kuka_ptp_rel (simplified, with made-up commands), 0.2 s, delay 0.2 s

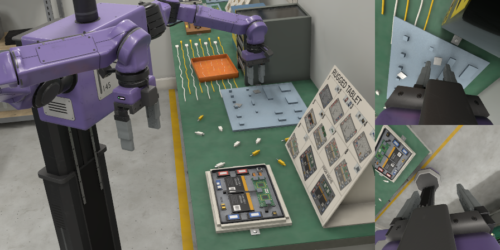R joints 153 66 48 129 -27 -110 89, 370 -248 333, 0 0 -100, 0 -100 0, 94. L joints 105 118 59 87 58 87 -95, 237 687 59, 0 0 -100, 68 74 0, 34. Torso joints 818. Base. Camera 1003 -1065 882, -47 75 -46, 87 49 -8

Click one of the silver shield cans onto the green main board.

R: PTP_REL {A1 0.05, A2 0.08, A3 -0.02, A4 0.04, A5 0.01, A6 -0.05, A7 0.02}
L: PTP_REL {A1 -0.03, A2 0.06, A3 0.06, A4 0.09, A5 -0.04, A6 0.02, A7 0.02}
